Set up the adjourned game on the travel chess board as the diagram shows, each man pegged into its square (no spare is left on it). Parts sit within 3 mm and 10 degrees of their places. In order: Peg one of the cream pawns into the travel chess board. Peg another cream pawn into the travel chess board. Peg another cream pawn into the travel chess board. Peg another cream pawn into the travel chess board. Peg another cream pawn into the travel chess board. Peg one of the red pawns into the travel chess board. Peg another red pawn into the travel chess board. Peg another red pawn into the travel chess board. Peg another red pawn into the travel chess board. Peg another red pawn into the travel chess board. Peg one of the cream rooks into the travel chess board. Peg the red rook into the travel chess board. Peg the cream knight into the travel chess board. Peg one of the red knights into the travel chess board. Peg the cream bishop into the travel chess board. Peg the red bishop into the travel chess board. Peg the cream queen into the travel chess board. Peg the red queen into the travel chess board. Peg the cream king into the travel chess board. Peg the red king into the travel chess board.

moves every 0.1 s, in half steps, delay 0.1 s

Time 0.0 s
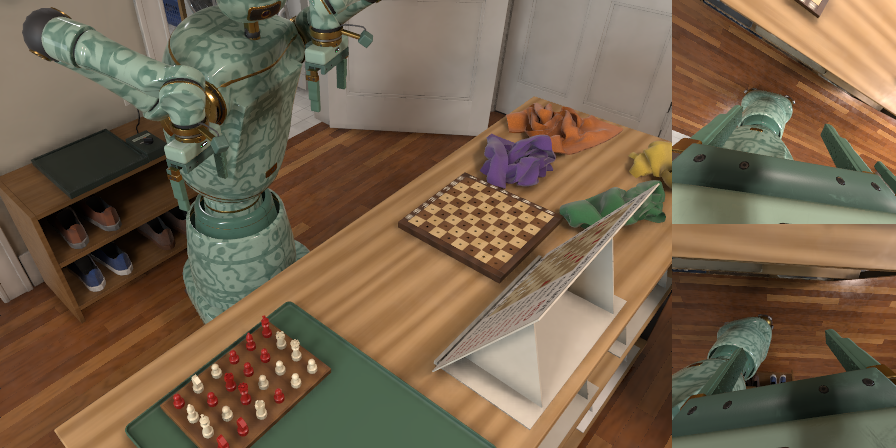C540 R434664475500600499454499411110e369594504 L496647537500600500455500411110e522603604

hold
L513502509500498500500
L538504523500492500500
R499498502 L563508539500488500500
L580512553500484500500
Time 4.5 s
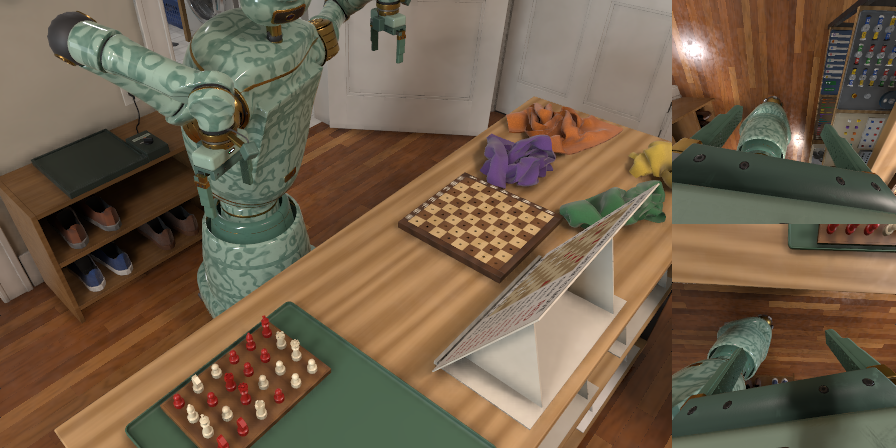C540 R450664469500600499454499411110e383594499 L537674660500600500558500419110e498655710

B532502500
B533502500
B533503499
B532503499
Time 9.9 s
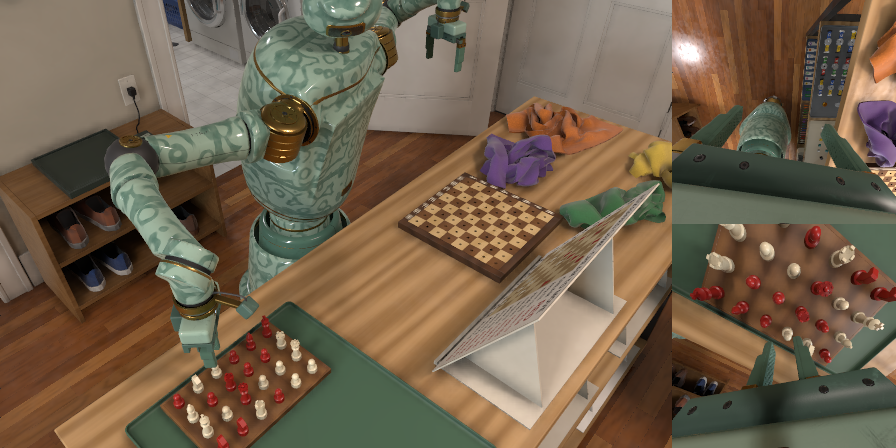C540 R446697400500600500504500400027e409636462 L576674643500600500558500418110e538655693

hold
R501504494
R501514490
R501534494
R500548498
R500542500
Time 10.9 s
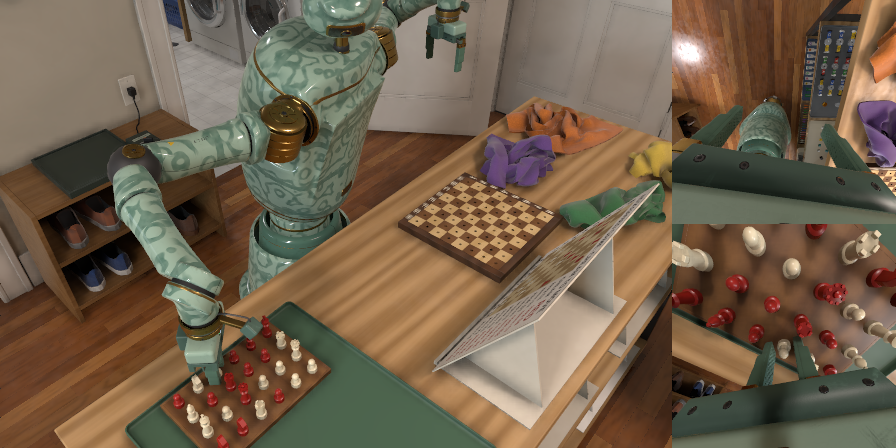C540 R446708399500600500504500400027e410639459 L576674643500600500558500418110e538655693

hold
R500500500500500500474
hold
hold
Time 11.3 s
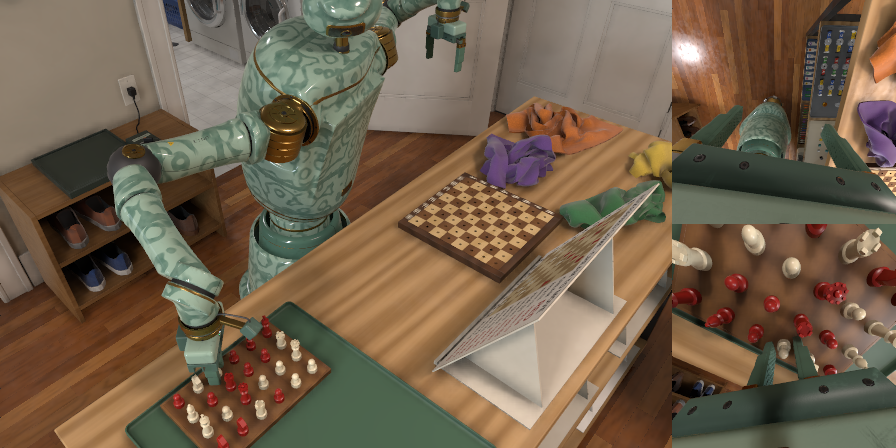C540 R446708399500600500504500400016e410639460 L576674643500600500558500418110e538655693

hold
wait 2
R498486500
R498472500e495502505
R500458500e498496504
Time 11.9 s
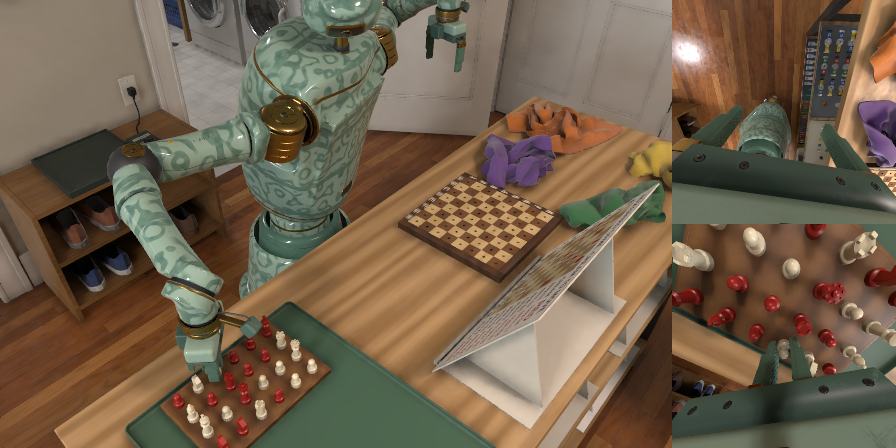C540 R446706399500600500504500400017e410639460 L576674643500600500558500418110e538655693

R506450503
R524454515
R551464530
R573470543
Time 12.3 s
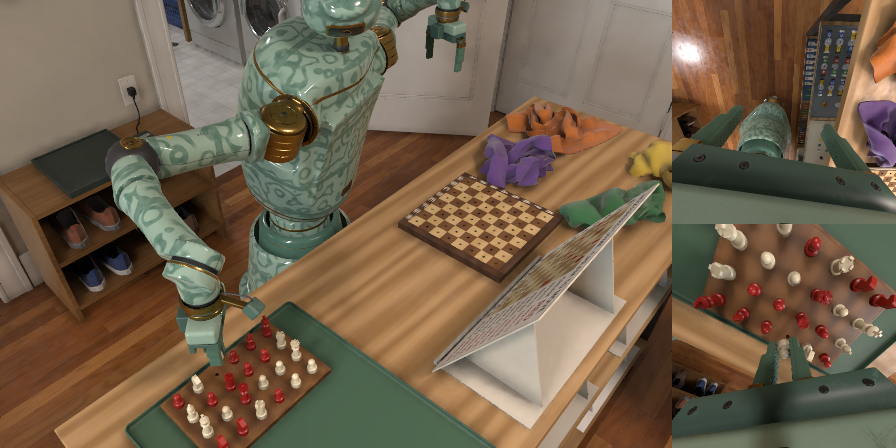C540 R452695402500600500504500400017e410636461 L576674643500600500558500418110e538655693

R586474551e514486488
R592480556e516492482
R592488556e521496476
R592494558e526496473
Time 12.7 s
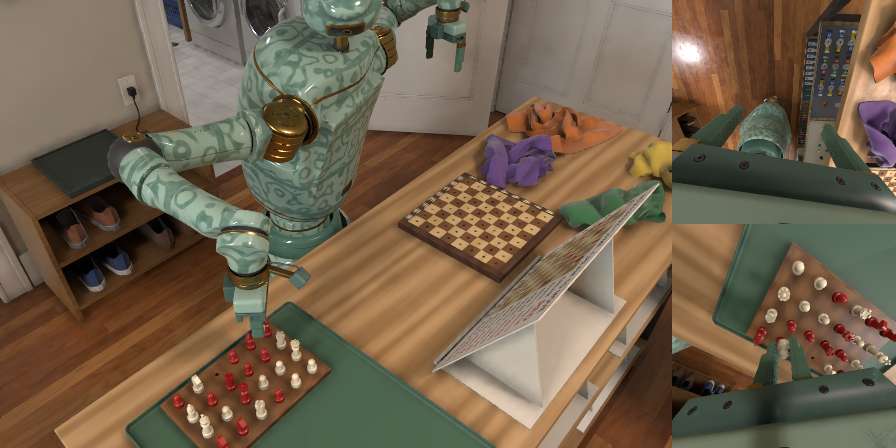C540 R468691412499600499504499400017e412633459 L576674643500600500558500418110e538655693

R591498560e532502466
R591498562e537510460
R589500563e546518455
R589502565e552526452
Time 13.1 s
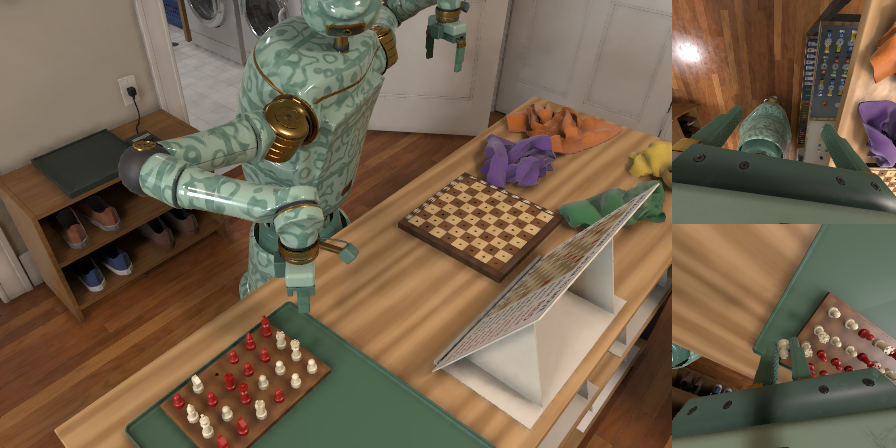C540 R490691427499600500504500400017e422635449 L576674643500600500558500418110e538655693

R587502565e561538449
R585500565
R584502567
R584502567500500500500
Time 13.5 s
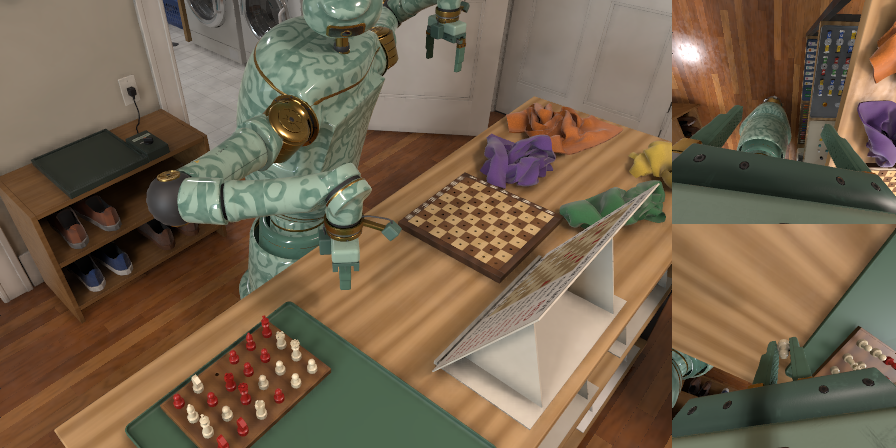C540 R506691439500600500504500400017e432642441 L576674643500600500558500418110e538655693

R584502569e618590458
R584504571e619564470
R582504573e617530482
R579504574e612508490
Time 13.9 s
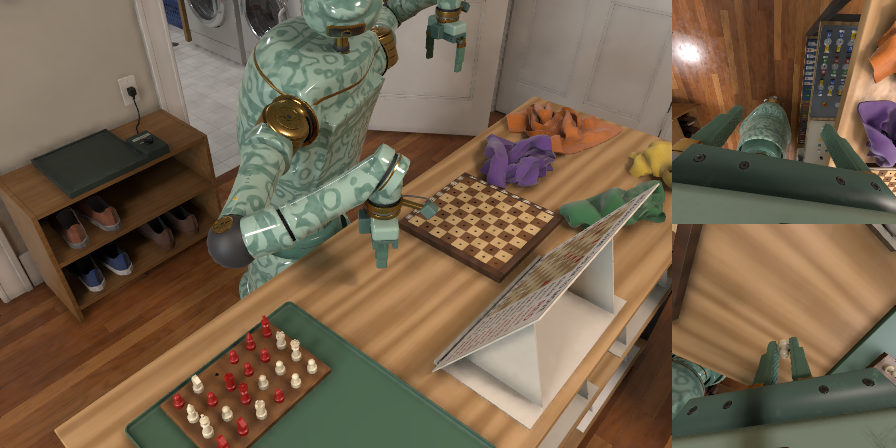C540 R526692457499600500504500400017e463660432 L576674643500600500558500418110e538655693

R576502574
R575504576
R575506576e607494515
R575506578
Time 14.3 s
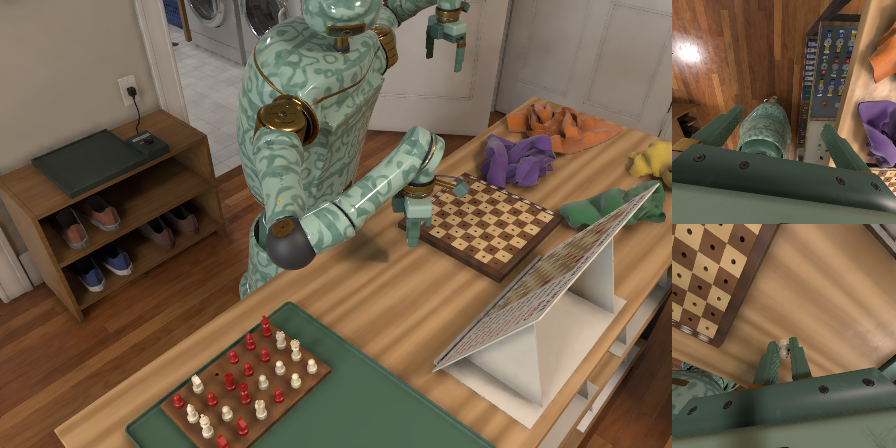C540 R541693471499600500504500400017e481660432 L576674643500600500558500418110e538655693

R573506578
R571508579500500498500
R571508581e597508548
R570508583e592510554
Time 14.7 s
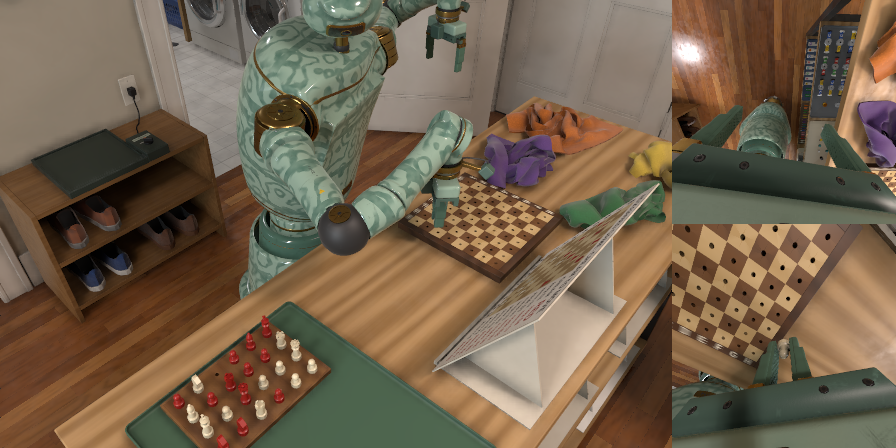C540 R558695491499600499505499400017e510659442 L576674643500600500558500418110e538655693

R568510583e585510559
R568510583e579508564
R566510583e572510571
R566510585e567510577
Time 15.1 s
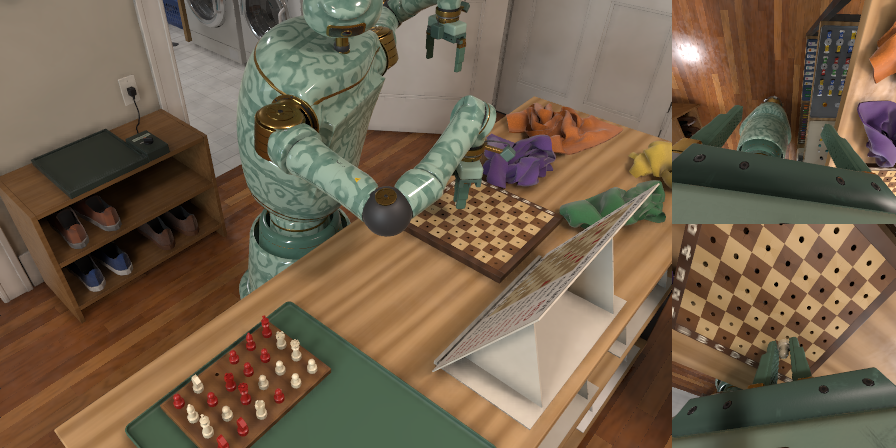C540 R571697507499600499505499400017e524660453 L576674643500600500558500418110e538655693

R564512587e563512580
R560512582e553512579
R553510575e543510576
R539508559502502496500e531508560
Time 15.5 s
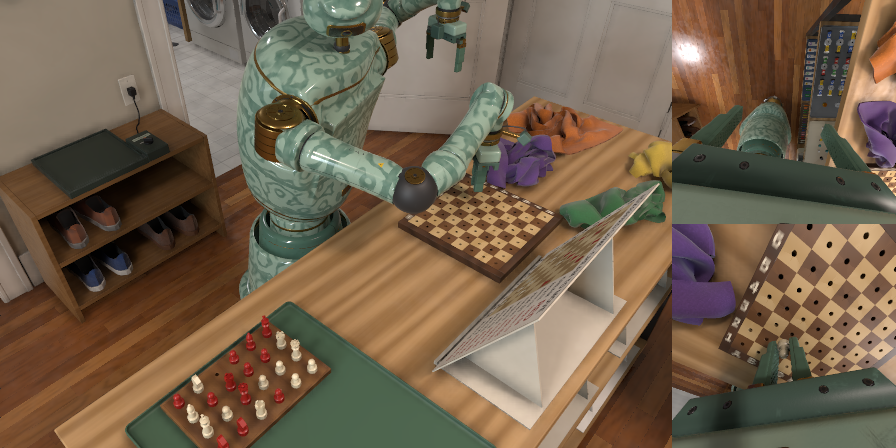C540 R584699525499600499505499400017e537661471 L576674643500600500558500418110e538655693

R529506542e519508545
R516504520
hold
hold
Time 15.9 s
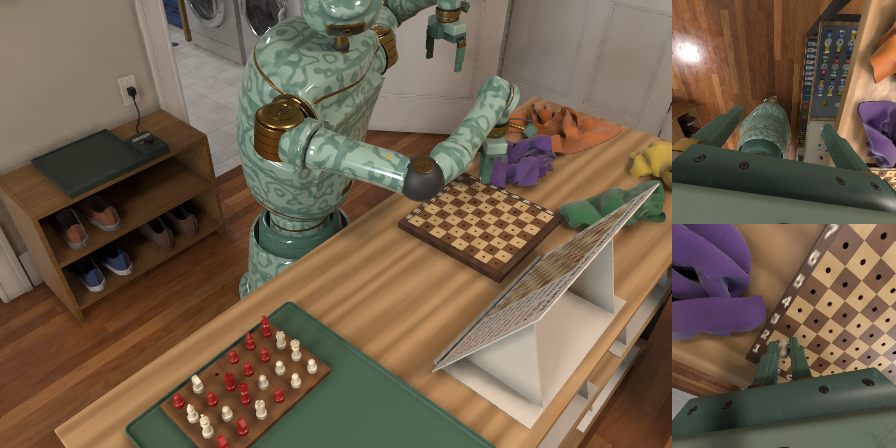C540 R589700533500600500504500400017e542662481 L576674643500600500558500418110e538655693

R500500498500500500500
hold
hold
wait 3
R491510511
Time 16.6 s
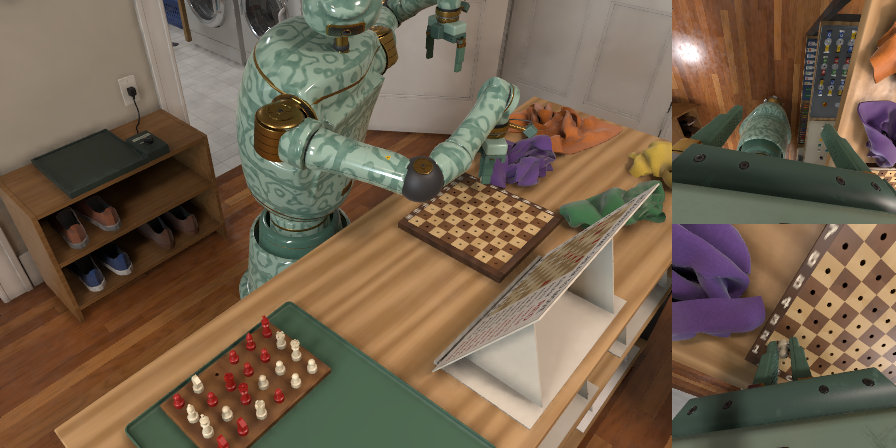C540 R589700533500600500504500400017e542662481 L576674643500600500558500418110e538655693

R485520520
R490514517
R495504507
hold
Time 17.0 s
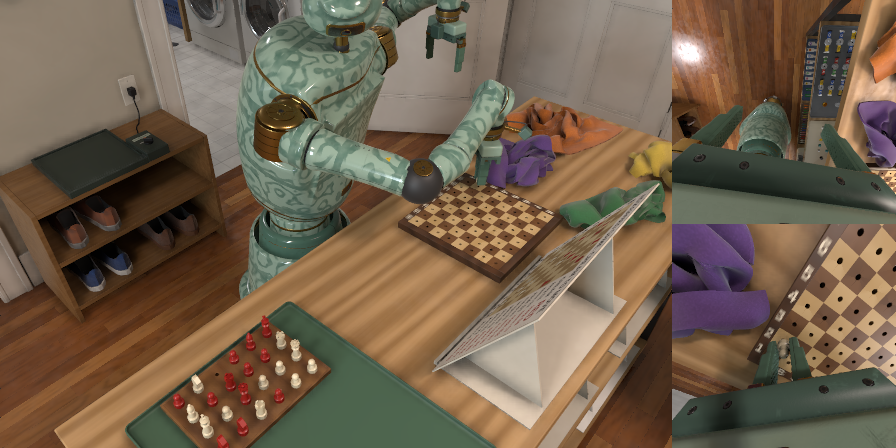C540 R587703535500600500504500400017e542664482 L576674643500600500558500418110e538655693

hold
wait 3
R500506500
R500514502
R498518502
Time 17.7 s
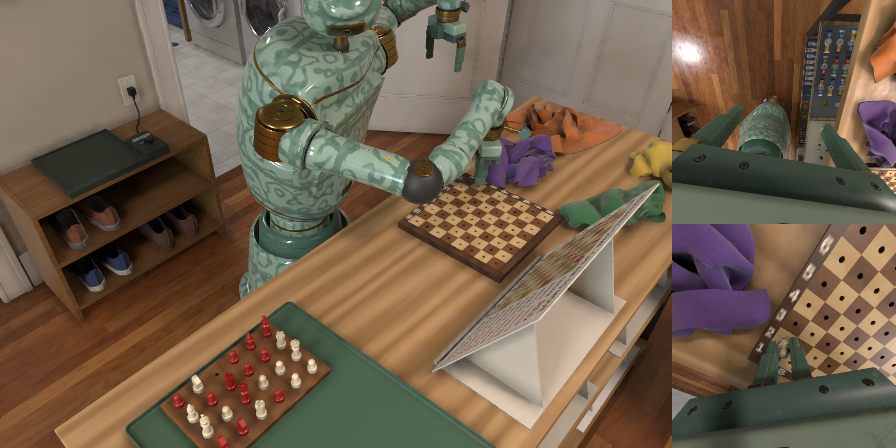C540 R587704536500600500504500400017e542664482 L576674643500600500558500418110e538655693

R498518500
R498514500
hold
hold
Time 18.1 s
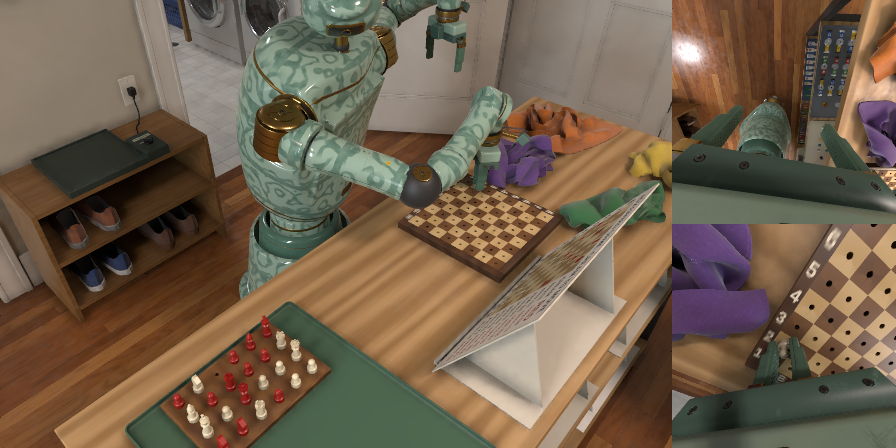C540 R587707536500600500504500400017e541667482 L576674643500600500558500418110e538655693

R500502500500500500510
R500502500500500500508
hold
hold
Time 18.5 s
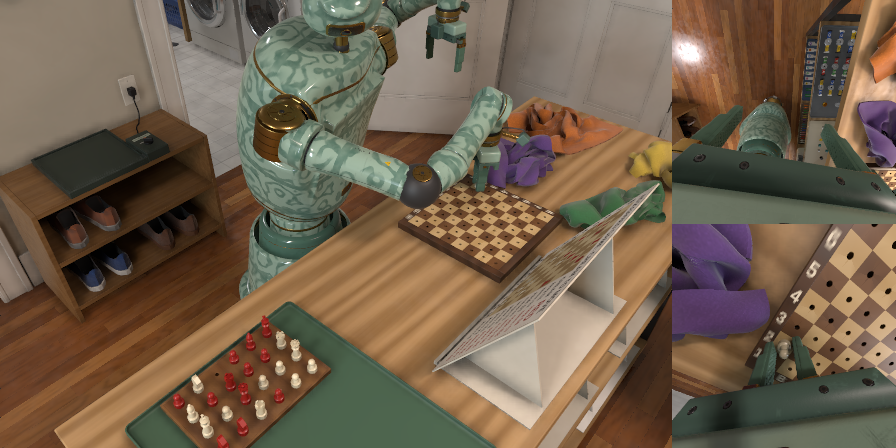C540 R587707536500600500504500400024e541667482 L576674643500600500558500418110e538655693

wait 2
R500482500
R500466500
R498464500
R495470495e502484496
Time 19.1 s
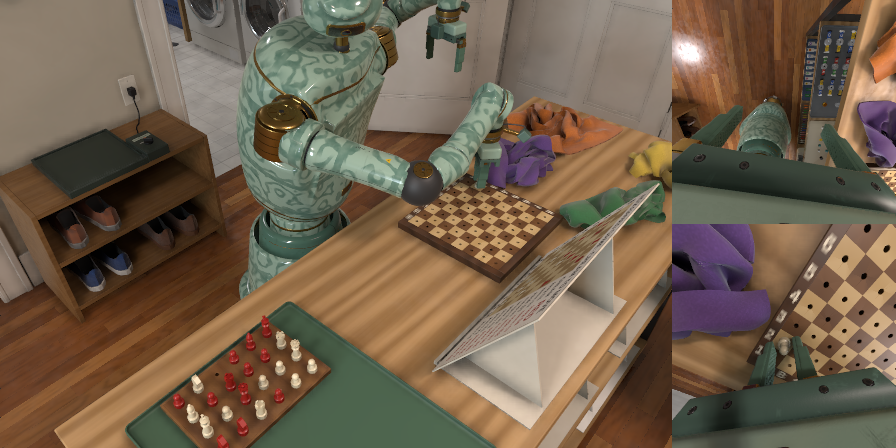C540 R587704536500600500504500400025e542664482 L576674643500600500558500418110e538655693

R481476475
R466478451
R448482429
R438488418e448492413
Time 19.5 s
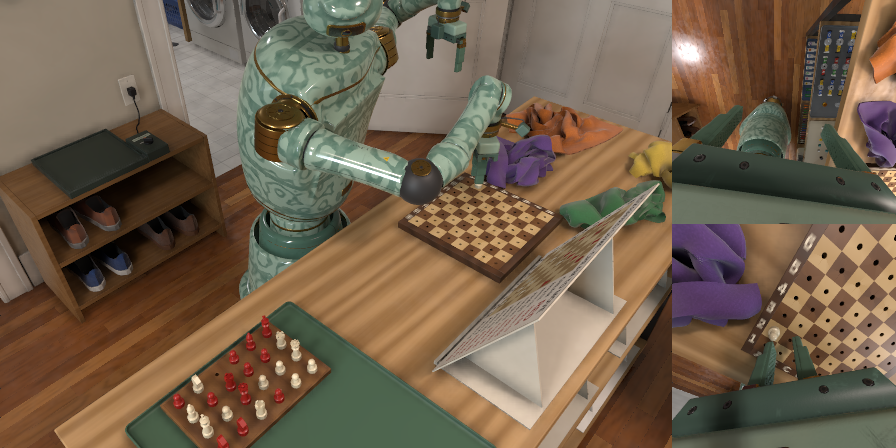C540 R584698531501600500504500400025e540660476 L576674643500600500558500418110e538655693

R432490413e440498414
R432490411e434496417
R430492411500500504500e427494422
R430492411e420494428
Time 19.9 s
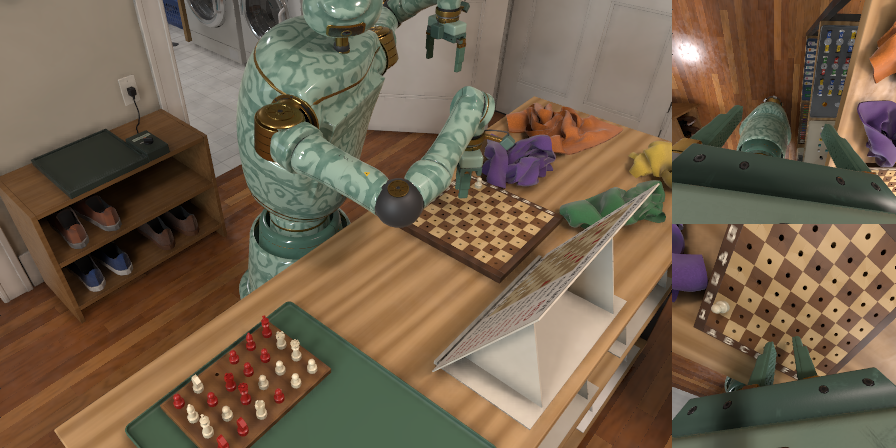C540 R570696512501600500504500400025e527660457 L576674643500600500558500418110e538655693

R430492413e414496433
R430494415e409496440
R430494415e402498448
R430494415e397498453
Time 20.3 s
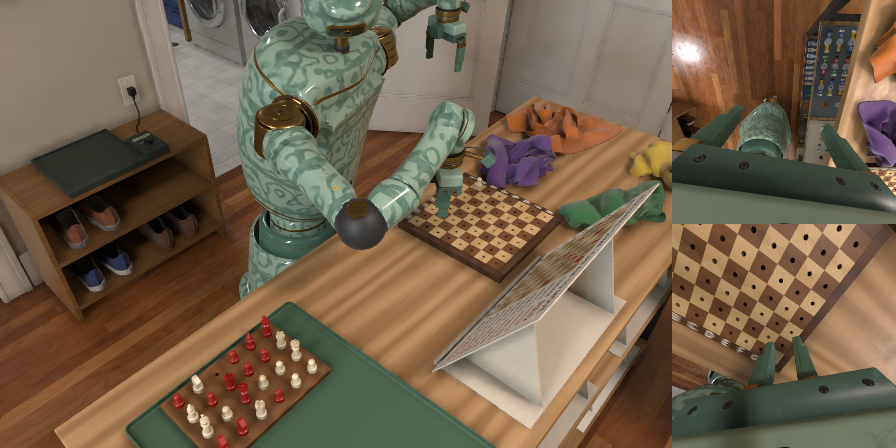C540 R554694491501600500504500400025e504659439 L576674643500600500558500418110e538655693

R428494414e392498460
R428496414
R428496414
R428498414
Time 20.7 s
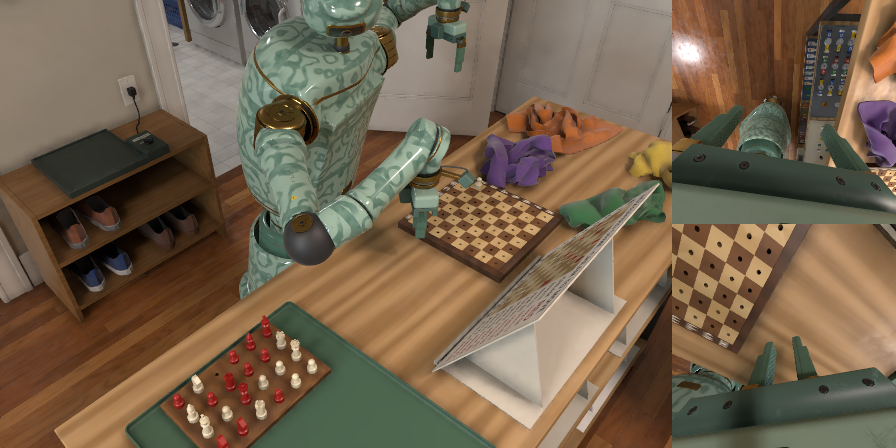C540 R541693475501600500504500400025e486659433 L576674643500600500558500418110e538655693

R428498416
R426498416
R426498416
R426498416
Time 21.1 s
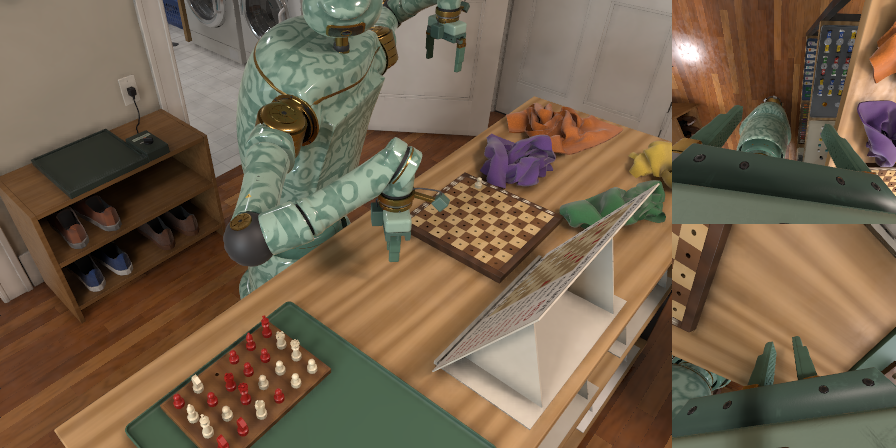C540 R526693456500600500504500400025e461656431 L576674643500600500558500418110e538655693

R425500418
R425500420500500500500
R425500418
R425502418
